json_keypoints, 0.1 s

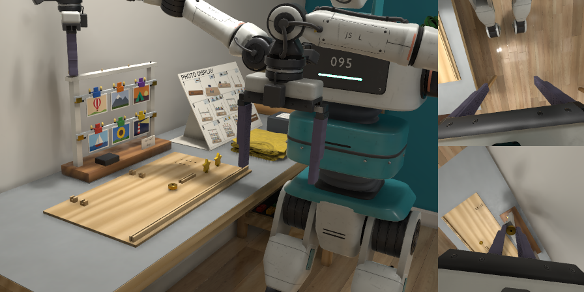R 239 -753 330, 0 -1 -100, -64 -77 1, 27. L 440 -5 262, 0 0 -100, 0 100 0, 128. Base. Camera 1202 332 574, -81 -49 -31, -53 85 3
{"right": {"points": [239.0, -751.6, 449.5, 253.8, -735.3, 329.3, 223.7, -771.2, 329.8]}, "left": {"points": [440.3, -4.8, 382.0, 440.3, 69.2, 262.0, 440.4, -78.8, 262.0]}, "base": [0.0, 0.0, 0.000]}

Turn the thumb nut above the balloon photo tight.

{"right": {"points": [239.3, -751.6, 448.6, 260.7, -727.2, 328.1, 217.2, -779.3, 329.0]}, "left": {"points": [440.4, -5.1, 382.1, 440.3, 68.9, 262.0, 440.4, -79.1, 262.1]}, "base": [-0.1, 0.0, 0.000]}
